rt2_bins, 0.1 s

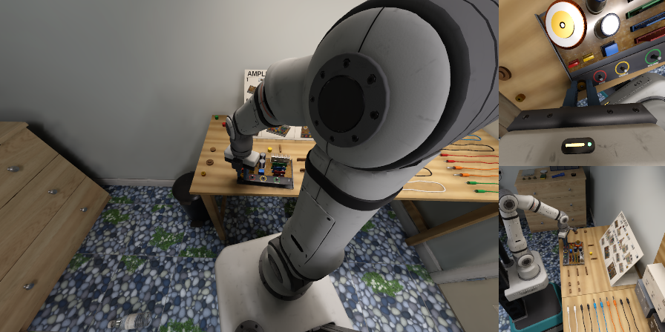R 375 65 45, -1 1 -100, -63 -78 0, 16. Base. Head -14 50. Camera -2 132 552, 62 -15 -77, -24 -97 0

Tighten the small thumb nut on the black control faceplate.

0 128 128 128 128 128 127 184 128 128 128 128 128
